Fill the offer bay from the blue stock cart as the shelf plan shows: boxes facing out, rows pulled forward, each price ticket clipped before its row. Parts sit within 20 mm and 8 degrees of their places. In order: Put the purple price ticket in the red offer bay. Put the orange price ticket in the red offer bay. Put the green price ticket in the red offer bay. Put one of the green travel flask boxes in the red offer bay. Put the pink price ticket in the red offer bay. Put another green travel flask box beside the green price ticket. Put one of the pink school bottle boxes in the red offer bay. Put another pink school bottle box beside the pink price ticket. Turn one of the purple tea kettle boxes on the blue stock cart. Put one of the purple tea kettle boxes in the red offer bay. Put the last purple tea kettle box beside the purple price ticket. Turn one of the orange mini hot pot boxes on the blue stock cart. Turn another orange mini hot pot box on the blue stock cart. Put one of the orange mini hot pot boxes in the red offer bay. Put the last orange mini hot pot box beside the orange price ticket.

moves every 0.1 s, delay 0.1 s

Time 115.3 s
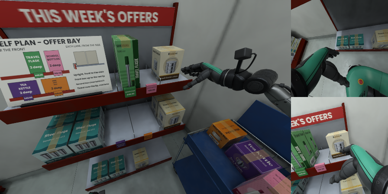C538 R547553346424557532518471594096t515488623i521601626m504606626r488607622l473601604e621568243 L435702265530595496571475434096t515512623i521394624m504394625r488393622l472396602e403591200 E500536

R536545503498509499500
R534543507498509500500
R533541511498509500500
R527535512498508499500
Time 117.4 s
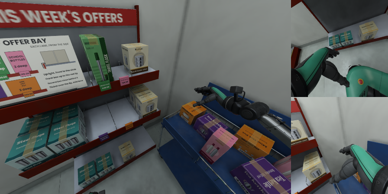C538 R569582353432559544537475590096t515488623i521601626m504606626r488607622l472602603e617576236 L435702265530595496571475434096t515512623i521394624m504394625r488393622l472396602e402591200 E500536

B455491441
B465492454
B478495471
hold
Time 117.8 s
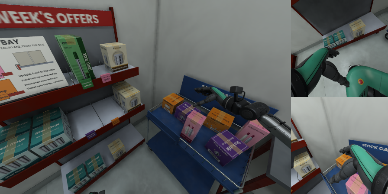C538 R569581353432559545537474589096t515488623i521601626m504606626r488607622l472603603e618576234 L435702266530595497571476434096t515512623i521394624m504394625r488393622l472396602e403591201 E500536

hold
hold
hold
hold
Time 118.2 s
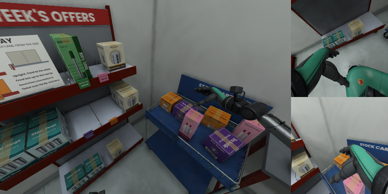C539 R570582352433559544537475590096t515488623i521602626m504606626r488607622l472603603e619576229 L435702264530595496571475434096t515512623i521394624m504394625r488393622l472396602e404591199 E500536

R507507495500504500500t500501501i500502500m500498500r500498500l500501500
R513517496498508500500t500496498i500508497m500504498r500504498l499506496
R519529496497512500500t500492496i500510495m500507496r500507496l500506496
R523534496497515500500r500507497l500506496
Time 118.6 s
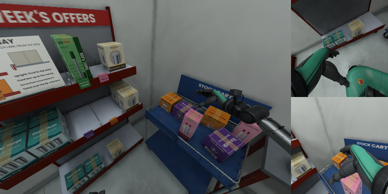C538 R573586352436560548543476587096t515486622i521606624m504607625r488608621l472606601e617579228 L435702265530595496571475434096t515512623i521394624m504394625r488393622l472396602e403591200 E500536

R527539494497517500500
R528539493497517501500
R526538492496517501500
R523535494496515500500
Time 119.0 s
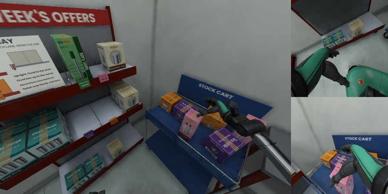C538 R584601350447561559561480576096t515481620i521612621m504613622r488613618l472610598e607591221 L435702265530595496571475434096t515512623i521394624m504394625r488393622l472396602e403591200 E500536

R518527496497512500500t500501499
R512519498499508500500t500501500
R507510499499505500500
hold
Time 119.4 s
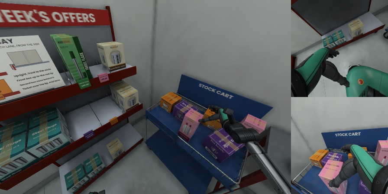C538 R591611349456563564572482567096t515482619i521612620m504613622r488613618l472610598e597598217 L435702265530595496571475434096t515512623i521394624m504394625r488393622l472396602e403591200 E500536

hold
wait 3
R499499499
hold
hold
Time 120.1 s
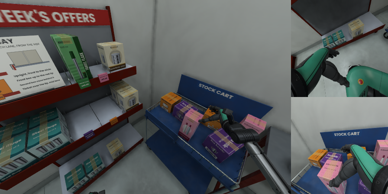C538 R591611349457563564573482566096t515482620i521612620m504613622r488613618l472610598e596599217 L435702265530595496571475434096t515512623i521394624m504394625r488393622l472396602e403591200 E500536

hold
R497507503
R495515506501499500500
R493521509
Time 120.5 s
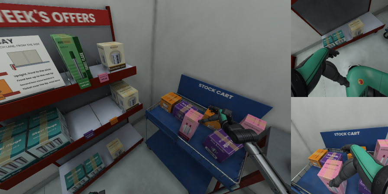C538 R591613349457563564573483566096t515482620i521612620m504613622r488613618l472610598e595599217 L435702265530595496571475434096t515512623i521394624m504394625r488393622l472396602e403591200 E500536

R493522509500499500500
R492522509
R493522508500499501500
R494520507
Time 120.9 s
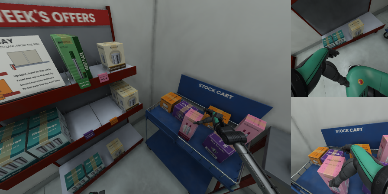C538 R588621353456563564572482567096t515482620i521612620m504613622r488613618l472610598e592602220 L435702265530595496571475434096t515512623i521394624m504394625r488393622l472396602e403591200 E500536

R495517506
R495513506
R496510505
R497506502
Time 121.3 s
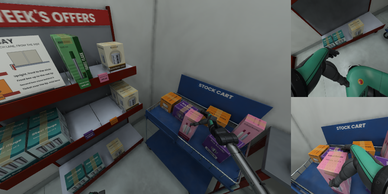C538 R586628355455563564572483568096t515482620i521612620m504613622r488613618l472610598e589603223 L435702265530595496571475434096t515512623i521394624m504394625r488393622l472396602e403591200 E500536

hold
hold
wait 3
Rt500504503i500496503m500495503r500494503l500492505
hold
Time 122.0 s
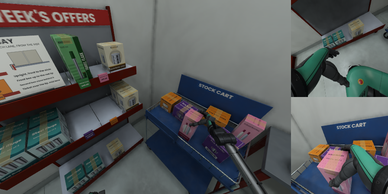C538 R585629356455563564572483568096t515482620i521612620m504613622r488613618l472610598e588604223 L435702265530595496571475434096t515512623i521394624m504394625r488393622l472396602e403591200 E500536

Rt500505503i500494503m500495503r500494503
Rt500503501i500497501m500495501r500495501
Rm500495501r500495500
Rm500495500r500495500l500502499
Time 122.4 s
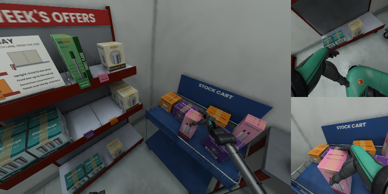C538 R585629356455563564572483568096t515485622i521608623m504607625r488606622l472602603e588604223 L435702265530595496571475434096t515512623i521394624m504394625r488393622l472396602e403591200 E500536

Rm500494500r500495500l500504498
Rm500495500r500495500
Rm500494500r500495500
Rm500495500r500495500
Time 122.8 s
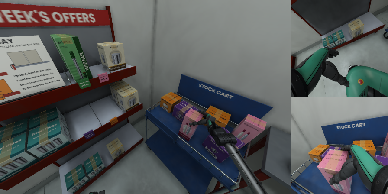C538 R585629356455563564572483568096t515486622i521608623m504600625r488599622l472606601e588604223 L435702265530595496571475434096t515512623i521394624m504394625r488393622l472396602e403591200 E500536

Rt500504501m499500500r500499500l500499501
Rt500521504i500493502m500497500r500502500l500498501
Rt500535504i500486504m500493500r500502500
Rt501541501i500480504m500488500r500498500
Rt501533500i499479504m500485500r500495501l500501499
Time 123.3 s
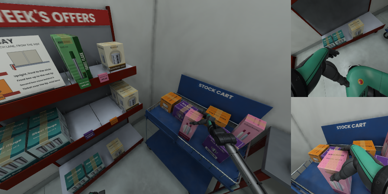C538 R585629356455563564572483568089t515498625i521606624m504598625r488598622l472604602e588604223 L435702265530595496571475434096t515512623i521394624m504394625r488393622l472396602e403591200 E500536

Rt501533500i499478505m500484500r500494501
Rt501533499i499481504r500494501
Rr500495500
hold
hold
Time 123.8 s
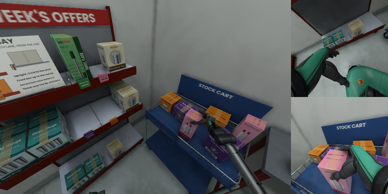C538 R585629356455562564572482567086t515498625i522603625m504597625r487596622l472605601e588604223 L435702265530595496571475434096t515512623i521394624m504394625r488393622l472396602e403591200 E500536

Rr500498500
R500501500
hold
R500502500
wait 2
R501493500e507496501
R501484501
R500475501
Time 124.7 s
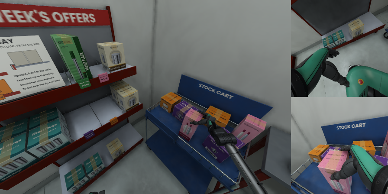C538 R586628355455563564572483567086t515498625i521603625m503597625r487596622l472605601e589604223 L435702265530595496571475434096t515512623i521394624m504394625r488393622l472396602e403591200 E500536

R499469500500499500500
R496459498500496500500
R493449498500494500500t501533500i498482504m502486500
R491443497501493500500
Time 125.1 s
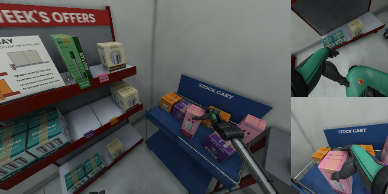C538 R584615355453563562570483570086t514498625i521603625m503597626r487596622l472605601e593602224 L435702265530595496571475434096t515512623i521394624m504394625r488393622l472396602e403591200 E500536

R489442496501492500500
R488441495500491500500e530477510
R486441494500490500500e530475512
R485442493500490500500e527475513
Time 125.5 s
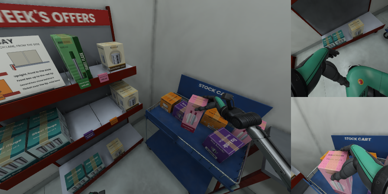C538 R579592353447563556561483577087t514498625i521604625m504596626r487596622l472605601e603594226 L435702265530595496571475434096t515512623i521394624m504394625r488393622l472396602e403591200 E500536

R485442493501490500500e522476514
R484443491500490500500t503533500i497480504e520476515
R483443489500490501500e518476516
R482445487500489501500e516476516
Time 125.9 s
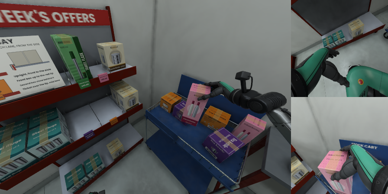C538 R573570349440563549550483585087t514498625i521604625m504596626r487596622l472605601e613585232 L435702265530595496571475434096t515512623i521394624m504394625r488393622l472396602e403591200 E500536

R482445485501489500500e515476516
R482446482501489500500e513475516
R482447480501489500500
R482447477500489501500
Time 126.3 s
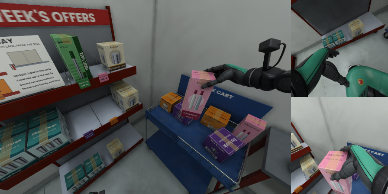C538 R565549343433563540538483591087t515498625i520604625m504596626r487596622l472605601e619575238 L435702265530595496571475434096t515512623i521394624m504394625r488393622l472396602e403591199 E500536

R484449474500490501500
R486451470500490501500
R489452467501491500500
R492453464501492500500
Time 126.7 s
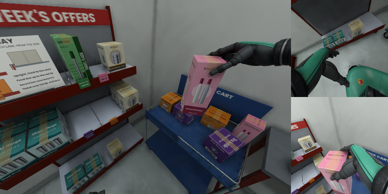C538 R559529331428563530525483595087t515498625i520604625m504596626r487596622l472605601e623565243 L435702265530595496571475434096t515512623i521394624m504394625r488393622l472396602e403591199 E500536

R494454463500492500500
R497456463500493501500
R500460465500495501500
R502468472500496501500
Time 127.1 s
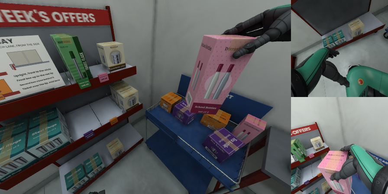C538 R556512317426563523516482597087t515498625i520604625m504596626r487596622l472605601e626555244 L435702265530595496571475434096t515512623i521394624m504394625r488393622l472396602e403591200 E500536

R502478480
R502488490
hold
hold
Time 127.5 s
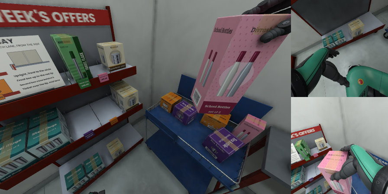C538 R557504310425563521513483598087t515498625i520604625m504596626r487596622l472605601e627549243 L435702265530595496571475434096t515512623i521394624m504394625r488393622l472396602e403591200 E500536

R500500501500499500500
hold
hold
hold
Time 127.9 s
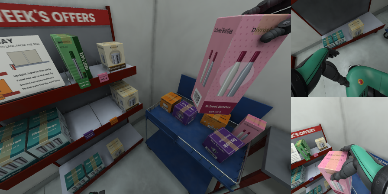C538 R557504310425563521512483598087t515498625i520604625m504596626r487596622l472605601e627549243 L435702265530595496571475434096t515512623i521394624m504394625r488393622l472396602e403591200 E500536

Rt501532500i498481503r501498501
hold
R500498500
Ri498484503r500495501
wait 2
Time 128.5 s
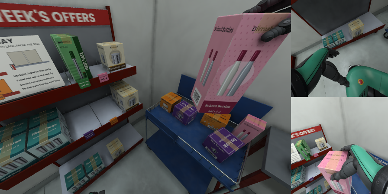C538 R557504310425563521512483598086t515498625i520602625m504596626r488595622l472605601e627549243 L435702265530595496571475434096t515512623i521394624m504394625r488393622l472396602e403591200 E500536

hold
B504501506
B511502517
B519504531
B526506543
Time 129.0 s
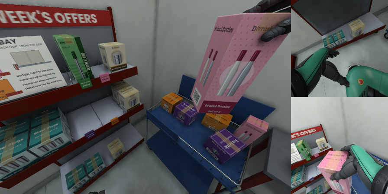C538 R557504310425563521512482598086t515498625i520602625m504596626r487595623l472605601e627549245 L435702266530595497571476434096t515512623i521394624m504394625r488393622l472396602e403591201 E500536

B533508555
B540509564
B544511572
B547512578
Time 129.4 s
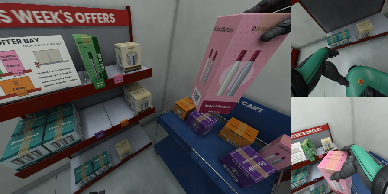C538 R557504310425563521512483598086t515498625i520602625m504596626r487595623l472605601e627549243 L435702265530595497571475434096t515512623i521394624m504394625r488393622l472396602e403591200 E500536

B548513582
B550512582
B549513580
Rt500531500r500496500 B546512577
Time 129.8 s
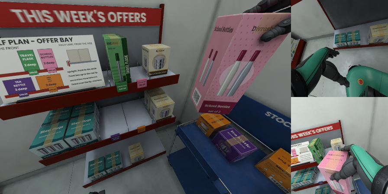C538 R557504310425563520512483598086t515498625i520602625m504596626r487595623l472605601e627549243 L435702265530595496571475434096t515512623i521394624m504394625r488393622l472396602e403591199 E500536

B542511571
B537508562
B532507551
B524505540
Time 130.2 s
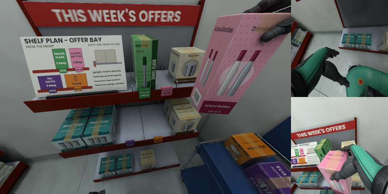C538 R557504310425563520512483598086t515498625i520602625m504596626r487595622l472605601e627548242 L435702264530595496571475434096t515512623i521394624m504394625r488393622l472396602e403591199 E500536

B517504527
B508502514
R500498495
hold
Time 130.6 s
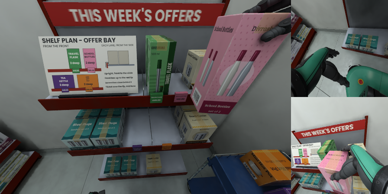C538 R557504310425563520512483598086t515498625i520602625m504596626r487595622l472605601e627548242 L435702264530595496571475434096t515512623i521394624m504394625r488393622l472396602e403591199 E500536

hold
hold
hold
hold
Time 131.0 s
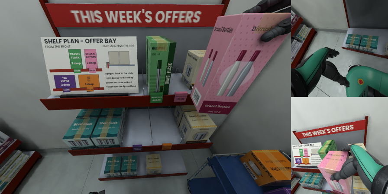C538 R557504310425563521512483598086t515498625i520602625m504596626r487595622l472605601e627549243 L435702265530595497571475434096t515512623i521394624m504394625r488393622l472396602e403591200 E500536

hold
hold
hold
hold
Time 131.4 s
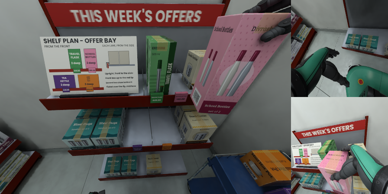C538 R557504310425563521512483598086t515498625i520602625m504596626r487595622l472605601e627549243 L435702265530595496571475434096t515512623i521394624m504394625r488393622l472396602e403591200 E500536

R491501510500496500500t499531500i499484503r500495501
R483503519501493500500
R480504525501491500500e502482502
R481504527501492500500e495495523
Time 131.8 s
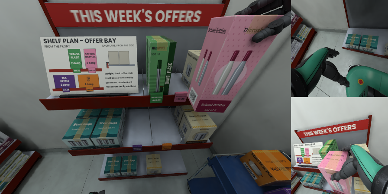C538 R554505313424563517507483598086t514498625i520602625m504596626r487595623l472605601e628544242 L435702265530595496571475434096t515512623i521394624m504394625r488393622l472396602e403591200 E500536

R482503531501493500500e488507541
R485503536501495500500r500496500
R489503538501497500500
R494502538
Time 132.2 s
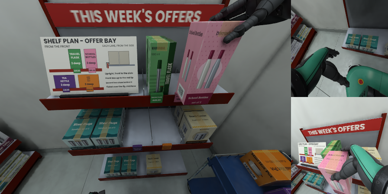C538 R547506325423563510498482598086t514498625i520602625m504596626r487595623l472605601e624545254 L435702265530595496571475434096t515512623i521394624m504394625r488393622l472396602e403591200 E500536

R496500537500500500500
R498500537
R498500538
R498501539
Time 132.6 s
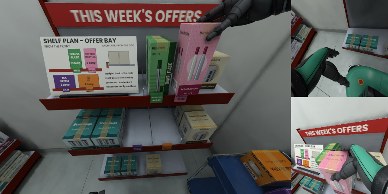C538 R545507340423563508496482598086t514498625i520602625m504596626r487595622l472605601e617546268 L435702265530595496571475434096t515512623i521394624m504394625r488393622l472396602e403591200 E500536

R498501539
R498500538
R498500537
R498500537
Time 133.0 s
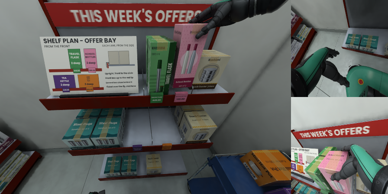C538 R545508355423563508496482598086t514498625i520602625m504596626r487595622l472605601e610545277 L435702265530595496571475434096t515512623i521394624m504394625r488393622l472396602e403591199 E500536

R498501538
R498501538t502531500r500495501
R498505533
R499510523
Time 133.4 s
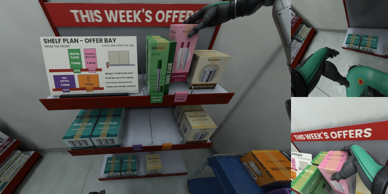C538 R544508370423563508496482598086t514498625i520602625m504596626r487595622l472605601e601542285 L435702265530595496571475434096t515512623i521394624m504394625r488393622l472396602e403591199 E500536

R500516513
R501519505
R501518501
R501514499
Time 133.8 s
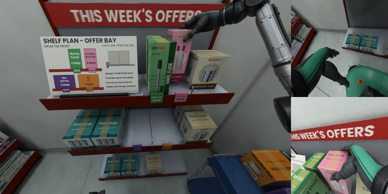C538 R543514377423563509496481598086t515497625i520602625m504596626r487595623l472605601e598544287 L435702265530595496571475434096t515512623i521394624m504394625r488393622l472396602e403591199 E500536

R500510499
R500508499
R500506500
hold
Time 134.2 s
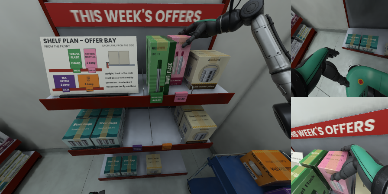C538 R543519377423563509497481598086t515497625i520602625m504596626r487595623l472605601e600548286 L435702265530595496571475434096t515512623i521394624m504394625r488393622l472396602e403591199 E500536

hold
hold
R500499500500500500500
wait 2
Rt499532500i499485503m502486500r500497500
hold
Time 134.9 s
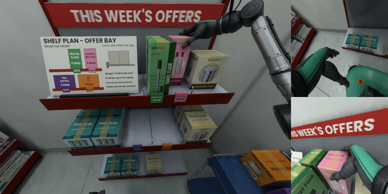C538 R544519377423563510497481598086t515497625i520602625m504596626r487595623l472605601e600548286 L435702265530595496571475434096t515512623i521394624m504394625r488393622l472396602e403591200 E500536

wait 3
Rt499530500i498486503
Rt499514501i499493502m501494500r500498500
Rt500499500i500499500m500500501r500501500
Ri500501500m500501500l500501499
Rt500499500i500501500m500502500r500502500l500502499
Rt500500501i500501500m500502500r500502500l500503498
Rt500498500i500501500m500503500r500504500l500504498
Rt501495499i500502499m500508499r500507500l500505496
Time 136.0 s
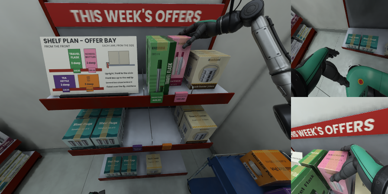C538 R544519377423563510497481598095t515493624i521607624m504599627r487598623l472608600e600548286 L435702265530595496571475434096t515512623i521394624m504394625r488393622l472396602e403591200 E500536

Rt501495499m500508499r501507499l500503498
Rt501495498i500499500m500505499r501506499l501500500
Rt500497499l500499501
R501496500l500498501
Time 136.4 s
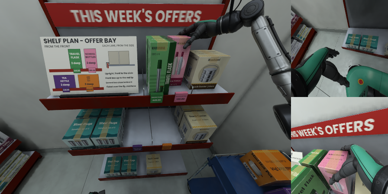C538 R544519377423563510497481598096t515486622i521608623m504607626r488606622l472610598e600548286 L435702265530595496571475434096t515512623i521394624m504394625r488393622l472396602e403591200 E500536

R503490500i500499501l500497502
R507479499i500499501l500497502
R511470498t500501500i500498501l500496503
R516462497500502500500t500502501l500497502
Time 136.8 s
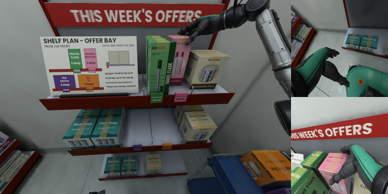C538 R546514377423563509497481598096t515486622i521608624m504607626r488606622l472607601e599546286 L435702265530595496571475434096t515512623i521394624m504394625r488393622l472396602e403591199 E500536

R520458497500504500500
R531464496500509500500
R543477495500515500500
R554492495500519500500
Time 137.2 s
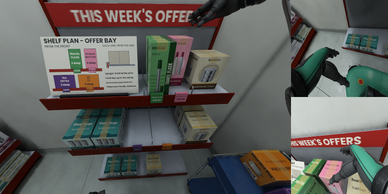C538 R556500376424563516505481598096t515488623i521606624m504607626r488606622l473603603e599536287 L435702265530595496571475434096t515512623i521394624m504394625r488393622l472396602e403591199 E500536

R558501495500519500500
R559509496499519500500e527506474
R557513497499518500500
R555516497500518500500
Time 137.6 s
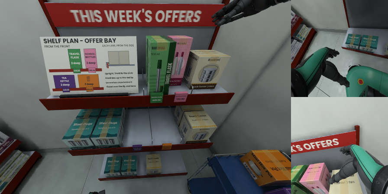C538 R579501375431563535531482593096t515488623i521606624m504607626r488606622l473603603e608537279 L435702265530595496571475434096t515512623i521394624m504394625r488393622l472396602e403591200 E500536

R554519496500518500500
R553523496500519500500
R552525496500519500500
R550529496499520500500
